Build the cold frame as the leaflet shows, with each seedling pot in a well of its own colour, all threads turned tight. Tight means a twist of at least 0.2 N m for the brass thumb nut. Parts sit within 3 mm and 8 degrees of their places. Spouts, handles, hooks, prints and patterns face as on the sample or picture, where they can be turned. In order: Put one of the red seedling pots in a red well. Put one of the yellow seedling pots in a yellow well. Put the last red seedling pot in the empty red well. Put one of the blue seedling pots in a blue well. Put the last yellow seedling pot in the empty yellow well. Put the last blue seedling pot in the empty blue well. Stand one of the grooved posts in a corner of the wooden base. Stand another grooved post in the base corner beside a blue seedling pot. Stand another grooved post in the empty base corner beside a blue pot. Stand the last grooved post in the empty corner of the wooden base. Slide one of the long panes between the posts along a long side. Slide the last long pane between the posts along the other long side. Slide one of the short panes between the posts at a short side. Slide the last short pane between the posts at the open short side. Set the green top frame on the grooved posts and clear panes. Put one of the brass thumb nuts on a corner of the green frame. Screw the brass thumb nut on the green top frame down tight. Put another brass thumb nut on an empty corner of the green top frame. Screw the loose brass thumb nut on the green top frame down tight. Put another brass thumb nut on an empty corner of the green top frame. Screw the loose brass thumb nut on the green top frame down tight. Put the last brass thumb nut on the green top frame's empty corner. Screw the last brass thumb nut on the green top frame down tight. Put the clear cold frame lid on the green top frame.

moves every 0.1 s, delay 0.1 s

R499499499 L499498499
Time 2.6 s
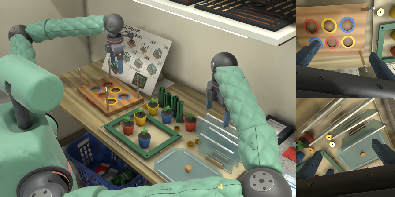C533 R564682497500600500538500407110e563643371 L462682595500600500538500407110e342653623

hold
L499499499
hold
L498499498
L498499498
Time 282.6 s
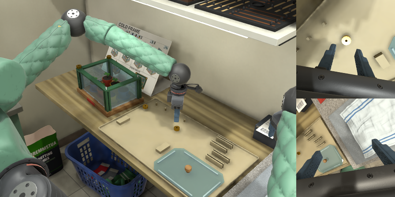C533 R596656421515594531540523411110e536654301 L531714536500600500485500401042e419622583

L498503500500500500500
hold
L499499500
hold
hold
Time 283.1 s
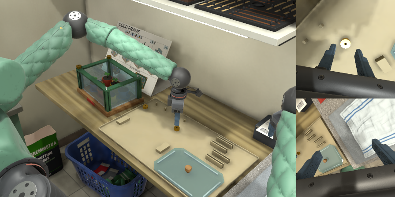C533 R596656421515594531540523411110e535654301 L532716535500600500485500401042e420623583

L498498501
L497498501
hold
hold
hold
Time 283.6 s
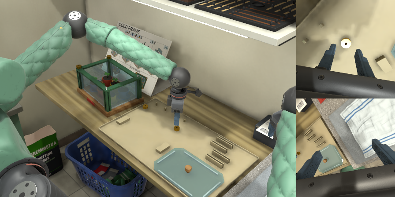C533 R596656421515594531540523411110e535654301 L531716536500600500485500401042e419623583

L499505500500499500500
L499512500
L499519500500499500500
L499522500
L499520500e511515498
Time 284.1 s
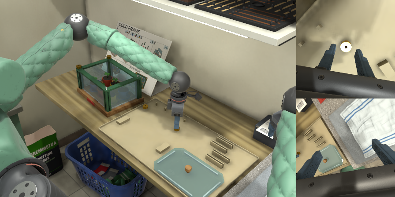C533 R596656421515594531540523411110e535654301 L531724536500600500486500401042e421627584

L499512500e509509497
L498505500
hold
hold
L499498500
hold
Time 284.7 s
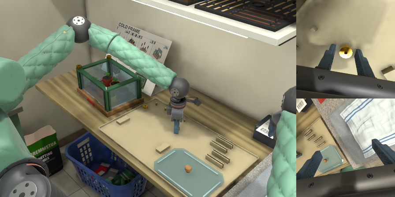C533 R596656421515594531540523411110e535654301 L531728535500600500486500401042e422628584

hold
L499499500500500500460
L498498500500500500460
L498498500500500500460
L499498500500500500461
L499499500
hold
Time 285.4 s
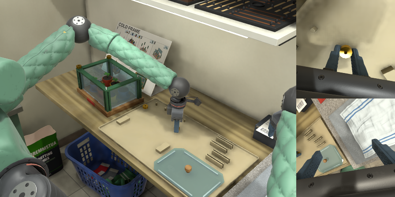C533 R596656421515594531540523411110e535654301 L531728535500600500486500401024e422628584

L497495502
L495487505
L491479512500497499500
L484473520500492499500e483490507
L480473525499487500500e479488508
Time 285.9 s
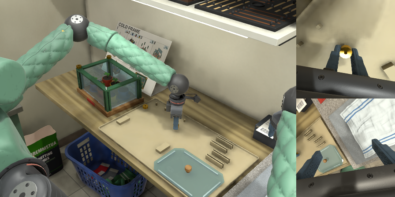C533 R596656421515594531540523411110e535654301 L529722539500600500489500401024e416625586

L480475525499484500500
L482479523500482501500
L483480522500481501500
L483480521500481500500
L483481521500482500500e485490503
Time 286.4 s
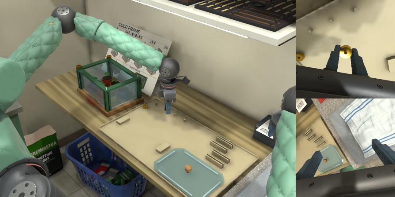C533 R596656421515594531540523411110e535654301 L520711551500600499520499402024e402618590

L483480522500482500500
L483480522500481500500
L483481521500481500500
L483482522500482500500
L483481522500482500500e486491501
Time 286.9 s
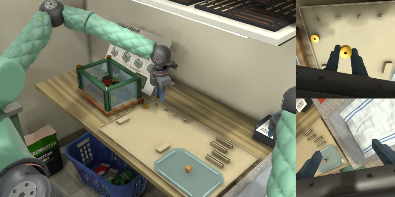C533 R596656421515594531540523411110e535654301 L511701562500600499551499414024e390612593

L483482522500481501500
L483481521501481501500
L483482521501482500500
L483482521500482500500
L483484521500482500500e487495501
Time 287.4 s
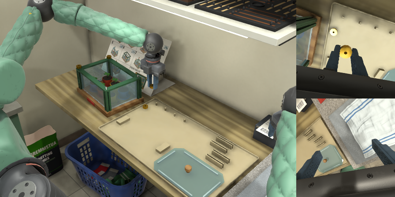C533 R596656421515594531540523411110e535654301 L503693573500600500577500436024e379607594

L482484523500481500500e487493500
L483485521500482500500e488494500
L483486521500482500500e488504504
L482487522500481500500e486514509
L481492524500483500500e486515510
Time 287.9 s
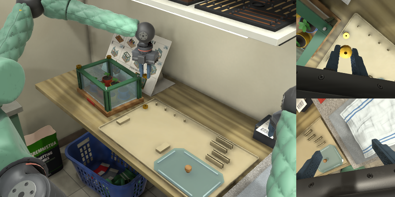C533 R596656421515594531540523411110e535655301 L494685584500600500594500465024e368607595

L480499527500487500500e487510507
L482505522500491500500e491507505
L489511512
L495511505
L498506502
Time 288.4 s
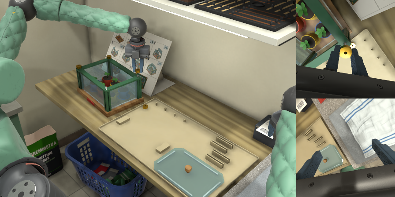C533 R596655421515594531540523411110e535654300 L487688594500600499598500482024e362610598

hold
L498498500
hold
hold
L499501500
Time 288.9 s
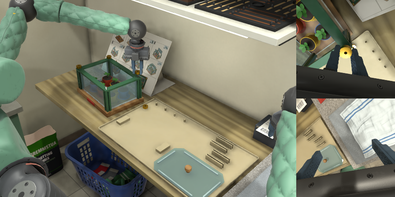C533 R596656421515594531540523411110e535654301 L487689595500600500598500482024e361610598

L499503499
L499505499
L498504500
L498504500
L498503500
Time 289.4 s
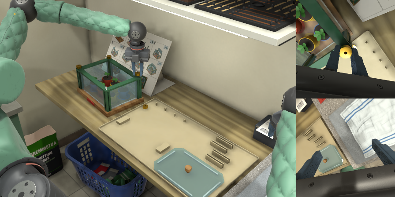C533 R596656421515594531540523411110e535654301 L487691595500600500598500482024e361612599

L499502500
hold
hold
L498499501500522500500e507506502
L498499501500544500500
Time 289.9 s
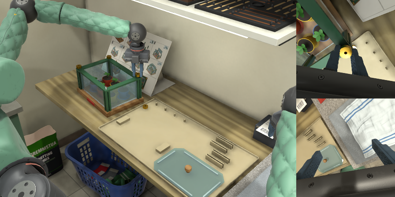C533 R596656421515594531540523411110e535654301 L487692594500600500598500479024e362612599

L498499501500554500500e506516506
L498499500500554500500
L498499500500555500500e506514505
L499499500500556499500
L499499500500556499500e506513504
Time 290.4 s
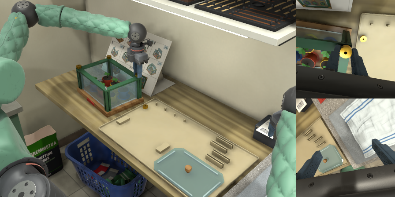C533 R596656421515594531540523411110e535654301 L487692594500600500538500407024e361620602

L498499500500554500500
L499499500500555500500e506513504
L499499500500554499500e506513504
L499499500500555499500
L498499500500555500500e506512503
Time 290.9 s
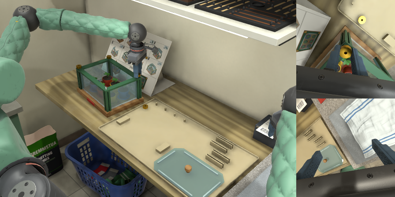C533 R596656421515594531540523411110e535654301 L487692595500600500435500424024e360626604

L498499500500554500500
L498499500499554500500e506511503
L498499500499555500500
L498499500500554500500e507509502
L498499500500556500500
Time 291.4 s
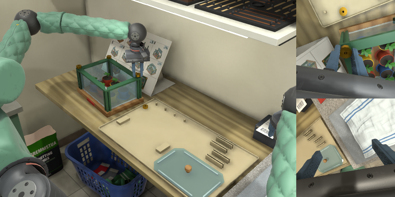C533 R596656421515594531540523411110e535654300 L487692595500600500400500502024e360631606

L498499500500556500500e507510502
L498499500500554500500e507510502
L498499500500554500500e507507501
L498499500499554500500
L498499500499552500500e507510502
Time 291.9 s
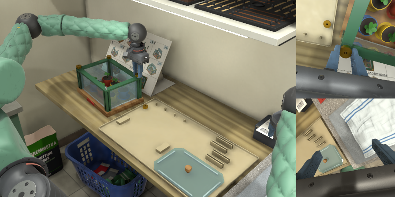C533 R596656421515594531540523411110e535654301 L487692595500600500448500585024e360635607

L498499500500533500500
L498499500500513500500
hold
hold
L498499500499500500511
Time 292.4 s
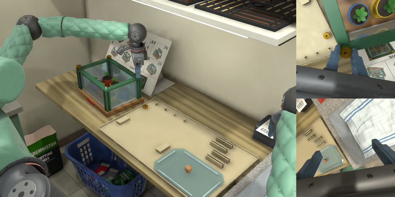C533 R596656421515594531540523411110e535654300 L487692595500600500485500599024e360636607

hold
hold
L498499500
L499499500500496500500
L499499500500477500500e506498499
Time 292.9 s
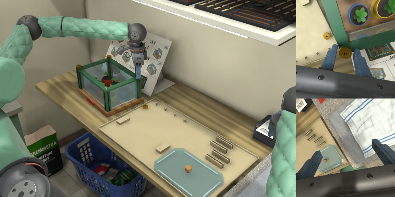C533 R596656421515594531540523411110e535654301 L487692595500600499480501598035e360636607

L499499500500457500500
L498498500501446500500e505494498
L498499500501445500500e506492497
L499498500500445500500
L499499500500445500500e506494498
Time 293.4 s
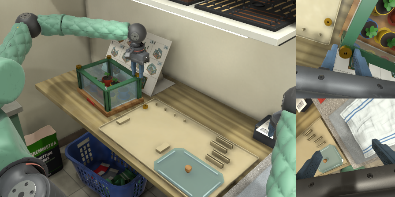C533 R596656421515594531540523411110e535655301 L487692594500600500408500540035e360632606

L498499500500445500500e507491497
L498498500500444500500
L498499500500444500500e507493497
L499499500500445500500
L499498500500444500500e508492497
